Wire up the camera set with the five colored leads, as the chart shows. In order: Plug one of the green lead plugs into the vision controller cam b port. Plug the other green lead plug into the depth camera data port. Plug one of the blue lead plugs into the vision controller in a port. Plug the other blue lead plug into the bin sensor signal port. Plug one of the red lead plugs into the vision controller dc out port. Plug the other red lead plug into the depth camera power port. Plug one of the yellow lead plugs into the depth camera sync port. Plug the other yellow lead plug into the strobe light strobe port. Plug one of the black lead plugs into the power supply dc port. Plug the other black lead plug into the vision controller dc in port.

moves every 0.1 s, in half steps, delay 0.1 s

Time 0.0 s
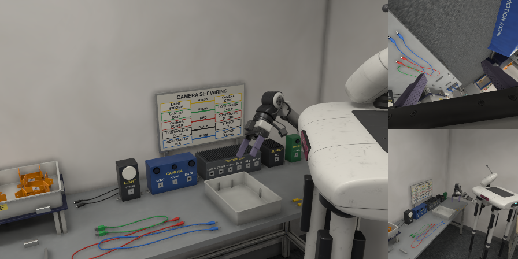C519 R540622530451572451526459413110e632639583

hold
B501501504
B504503513
B508507526
B511511539
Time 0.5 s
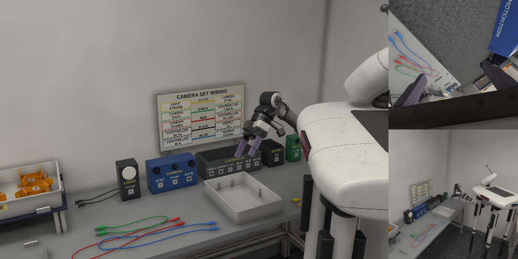C519 R537622529452572450529459413110e630639584

B514514550
B517516559
B519519566
B520520570
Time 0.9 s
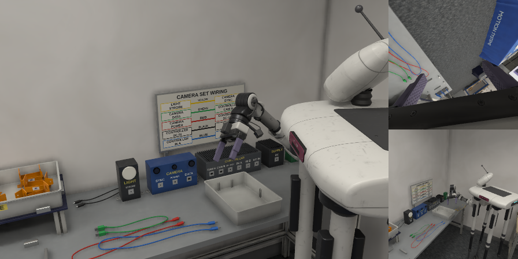C519 R517622523460572443542459419110e603639591

B520521573
B520521573
B519520570
B518518565
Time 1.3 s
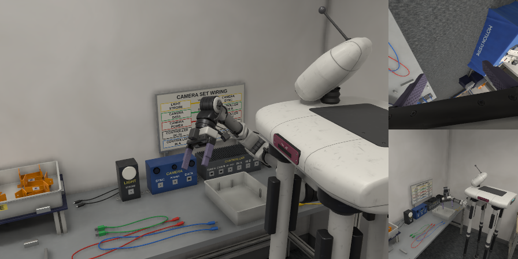C519 R492622510474572436558459430110e562639594

B516516558
B514513549
B511510538
B507507526
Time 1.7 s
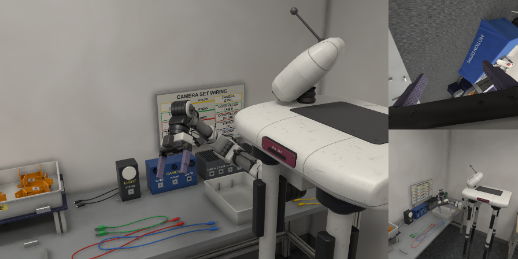C519 R476622496485572433569459441110e529639590

B503503512
hold
hold
hold
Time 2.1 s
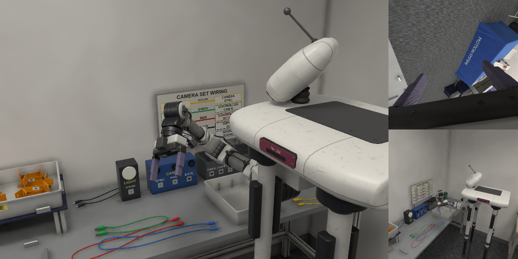C519 R473622493487572432571459443110e520639588

hold
hold
hold
hold
R498498496
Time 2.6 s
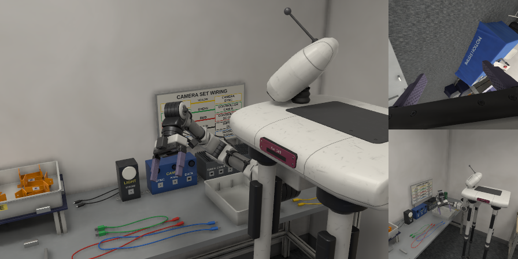C519 R473622493487572432571459443110e520639588

R496494491496500500500
R490490483491502500500e497494497
R484486474487502501500e497490497
R481480467486502502500e494488496
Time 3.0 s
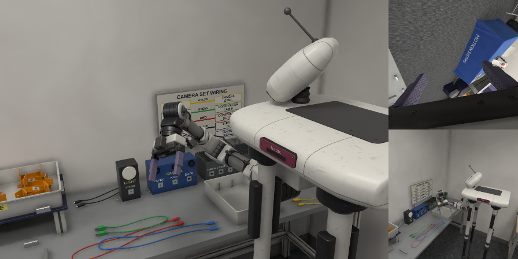C519 R472620490486569429571456444110e519639588

R476474460481504502500e487488490
R472468456476504500500e487488490
R467462451474506501500e488490492
R462454445470506500500e484486489
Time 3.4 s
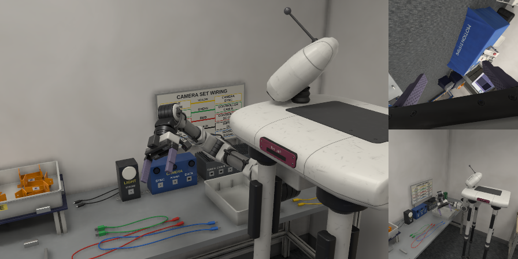C519 R467615482485560421570450449110e517636587

R459450442466508502500e484486488
R451446443463510501500e483482486
R447440445461512502500e482478484
R442432449459512501500e482476484
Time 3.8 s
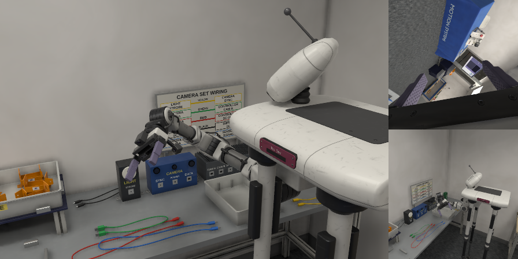C519 R457603469479536409566437460110e513632584

R439430452457514502500e478482481
R434428459457518502500e481480482
R433424466455518502500e479476478
R430422474453520503500e482474479
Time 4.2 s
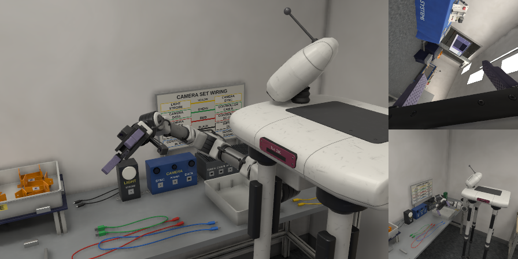C519 R443588459469507405563427474110e509627579

R427424484451522504500e481476478
R426424496451522504500e480474474
R429426507452524506500
R431428517451526509500
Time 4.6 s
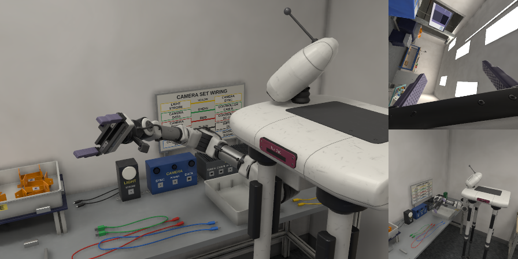C519 R430573456457478412562422489110e504622574

R438432528451526509500
R442438537454526510500e485468472
R450442546455528511500e487464471
R460446553456528513500e487468471
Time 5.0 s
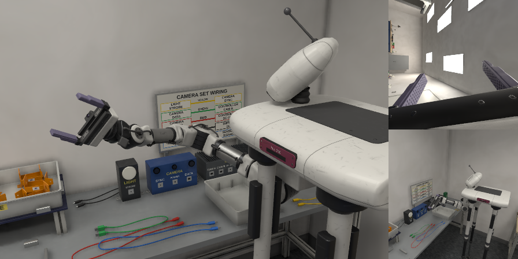C519 R414557462444445438566425506110e500617568

R469454558456526515500e490470472
R478458560459526516500e490474472
R487464560461526515500e490476472
R496468559463524516500e490478472
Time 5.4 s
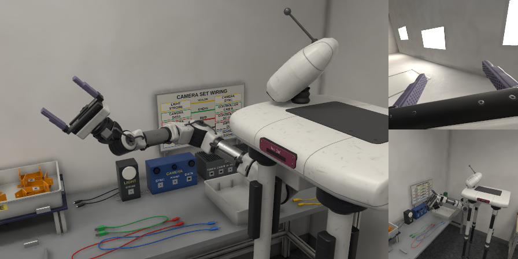C519 R408547475442424470576436514110e498610562

R503474560464524518500e490480474
R510480557466522517500e491482475
R516484552471520517500e494480476
R519488548473518518500e495484478
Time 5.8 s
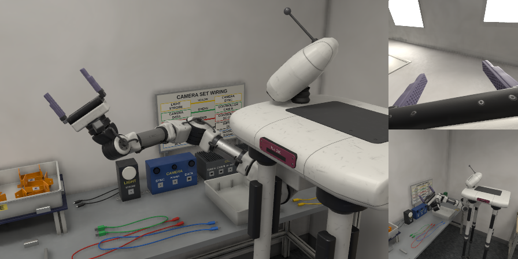C519 R409542486448415497584448515110e496606557

R520490546477518517500e494488481
R521494537478516514500e495490483
R521496532480514513500e496488482
R520498526483510512500e498490486
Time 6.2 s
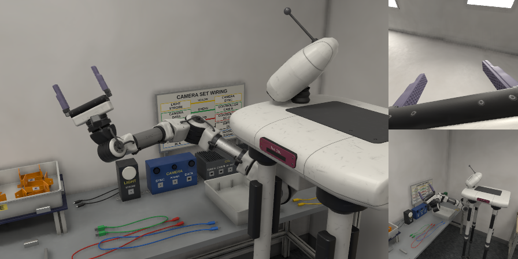C519 R414540496461410521592463511110e495603553

R518500521487508510500e498492490
R514500516491508509500e499494492
R509500511494506505500e499496494
R505500506
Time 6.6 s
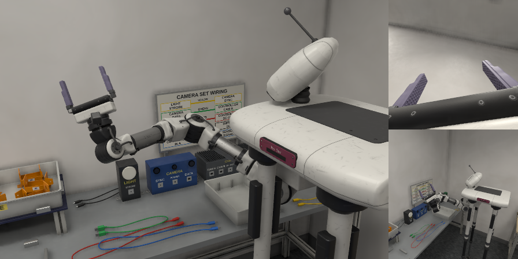C519 R417540501469410531595470508110e495601550

hold
hold
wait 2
B499503500
B499509500
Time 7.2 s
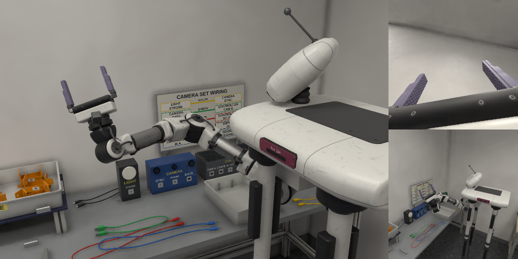C519 R418540501469410532595470508110e495601550

B499515500
B498521500
B497526500
B497531500
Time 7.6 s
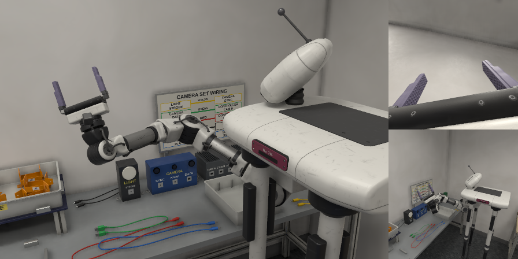C519 R411540498469410532595470508110e490601547

B497535500
B496538500
B496540500
R499500498501500502500 B496541500
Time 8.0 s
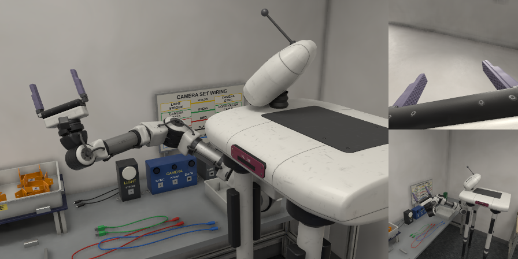C519 R398540490469410532595470508110e477601540

B496542499
B496542499
B496540500
B496538501
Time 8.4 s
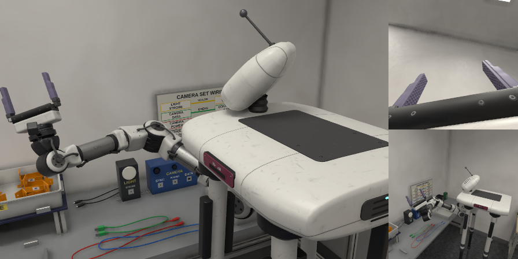C519 R382540481470410532595471508110e461601531

B497535500
B497532500
B497527500
B498522500
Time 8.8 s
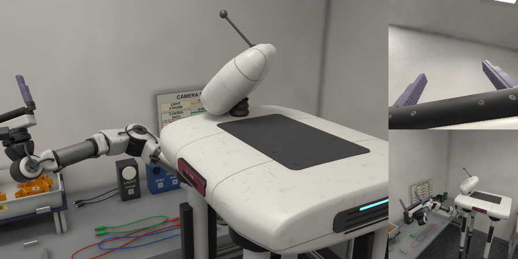C519 R369540474470410532595471508110e448601523

B499517500
B499511500
B499505500
hold
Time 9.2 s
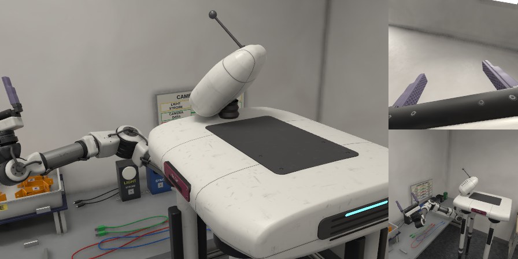C519 R363540471470410532595471508110e441601520

hold
hold
hold
hold
hold
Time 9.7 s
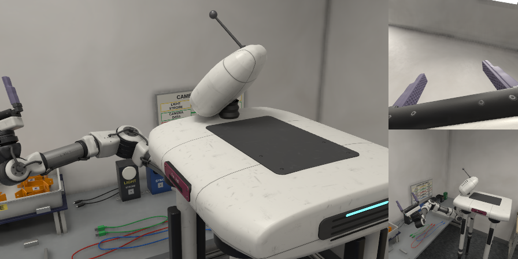C519 R363540471470410532595471508110e441601519

R499512512495494498460e495522513
R496528526488488497460e492546526
R495544542482482493460e488574536
R493552549478478490500e495576542
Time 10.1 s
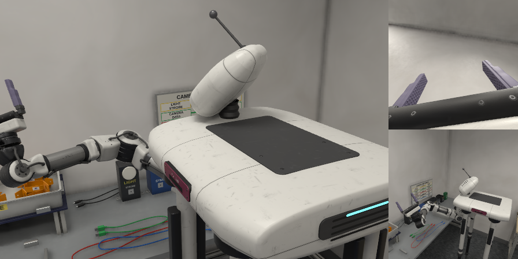C519 R363543473467412534594470513110e440605522

R493556553475476489500
R493558553475476487460
R491560554476476485460
R492560556477474484460
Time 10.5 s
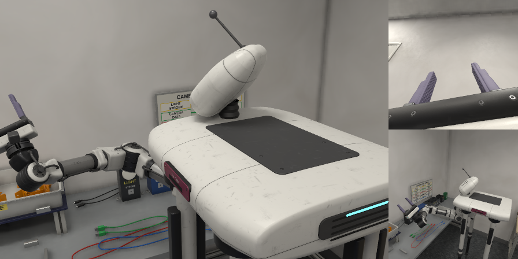C519 R361556486451424542586466538070e440620531

R494562555477474484460e533544551
R494564555478476481460
R493566553479478478467
R494568555479478478500
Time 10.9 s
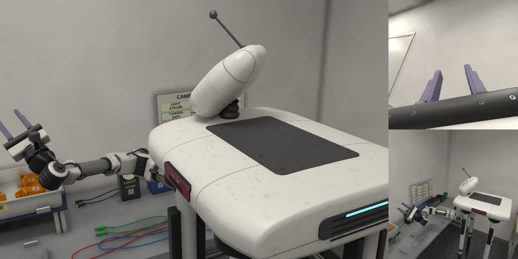C519 R359570498433439543572463559037e447630542

R496570554479476478500e552544547
R500570555479478477500
R502572554481478476500
R504574553481478476500
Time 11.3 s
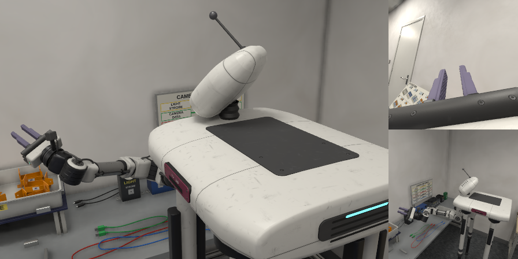C519 R359585509418458538554462575026e458641552

R505576555482480475500e570536539
R508576553482480473500e573526536
R512576552482480473500e576524532
R514578551481482471500e574520528
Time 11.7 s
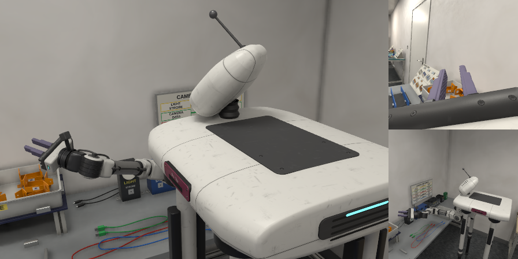C519 R360602520406479528534465587026e472649561

R516578550481484471500e575512526
R518578547481484471500e573506522
R522578545479484472500e577498521
R526578543479484472500
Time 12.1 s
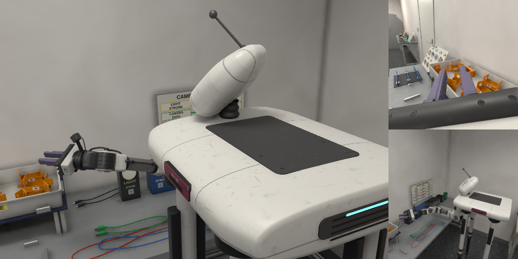C519 R364619531402503518516473595026e488653567

R529576542478486470500
R530576539478488470500
R532574538476488471500
R535572535476490471500e560476506
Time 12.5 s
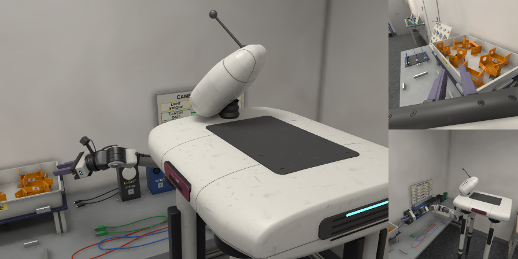C519 R369633539403523507504485599026e503651570

R538570531476490471500e552476503
R539568529474490472500e547486501
R541566528474490472500
R541568528474490472500
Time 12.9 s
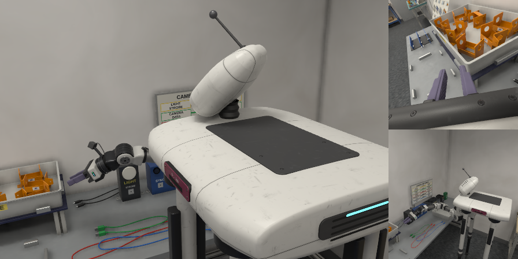C519 R378650547411545492494506600026e515647570

R540566526475488474500
R541566523477488473500
R541564523476486471500
R541564523476486471500
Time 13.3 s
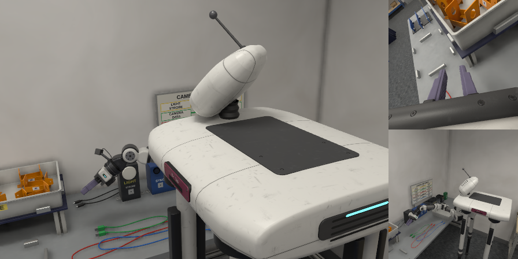C519 R387664552423559476489525596026e520652570

R538564522479484472500e490518498
R537566523482480473500e482512499
R531566526484478474500e471514500
R526568530486476473500e461510500
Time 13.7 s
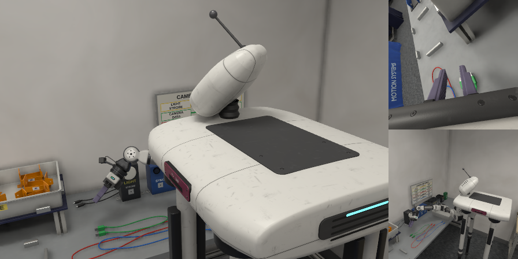C519 R395678557440567457483542589026e519656569

R517568529493474475500e448500501
R509566529497474479500e439498501
R502552523502478484500
R499536518503484488500
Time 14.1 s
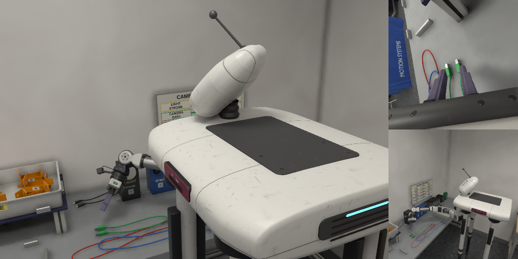C519 R398692564461573444474550583026e508658569

R500518509
hold
R501502502500500500500
hold
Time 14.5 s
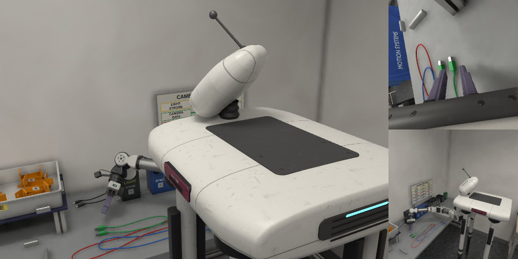C519 R398695565467575443472550582026e503657569

hold
R496508486502498499496
R495518474502496499500
R492526468
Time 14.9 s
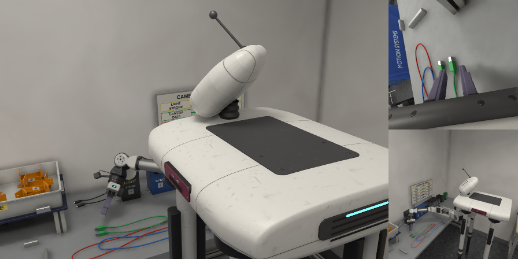C519 R398697564468575442471550582026e502658569

R492528468500498500500
R495524474
R497520484500498500500
R498518490e497502499
